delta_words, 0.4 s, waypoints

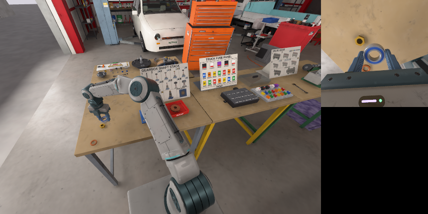R -372 617 527, -1 100 0, 99 1 -11, 50. Camera 723, 0 69 72, 100 0 0

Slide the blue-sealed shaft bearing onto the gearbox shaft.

R right 117 up 72 away 51 cw 8 close 9
